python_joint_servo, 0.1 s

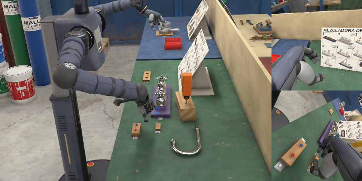R joints 85 85 -114 116 119 -44 -95, 373 -297 67, 24 5 -97, -16 99 1, 11, tips 18 29 106, 18 65 107, 6 43 75, -10 40 66, -21 39 60. L joints 106 114 -93 123 87 -57 49, 403 458 283, 24 -44 -87, -88 -48 0, 38, tips 15 -21 124, 23 -74 125, 6 -73 126, -10 -41 66, -21 -39 60. Torso joints 765. Base. Camera 498 -1589 838, -11 89 -43, 99 10 -6
right.servo_j([1.486, 1.477, -1.981, 2.031, 2.069, -0.765, -1.657])
right.gripper.move(0.011)
right.move_thumb(0.018, 0.029, 0.106)
right.move_index(0.018, 0.065, 0.107)
right.move_middle(0.006, 0.043, 0.075)
right.move_ring(-0.010, 0.040, 0.066)
right.move_little(-0.021, 0.039, 0.060)
left.servo_j([1.851, 1.992, -1.620, 2.152, 1.521, -1.003, 0.849])
left.gripper.move(0.038)
left.move_thumb(0.015, -0.021, 0.124)
left.move_index(0.023, -0.074, 0.125)
left.move_middle(0.006, -0.073, 0.126)
left.move_ring(-0.010, -0.041, 0.066)
left.move_little(-0.021, -0.039, 0.060)
torso.move(0.765)
base.move(0.000, 0.000, 0.000)

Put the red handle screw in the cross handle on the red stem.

right.servo_j([1.432, 1.546, -1.977, 2.021, 2.161, -0.866, -2.059])
right.move_ring(-0.011, 0.040, 0.066)
right.move_little(-0.021, 0.039, 0.059)
left.servo_j([1.851, 1.990, -1.621, 2.150, 1.520, -1.002, 0.850])
left.move_thumb(0.016, -0.021, 0.124)
left.move_ring(-0.010, -0.040, 0.065)
left.move_little(-0.021, -0.039, 0.059)
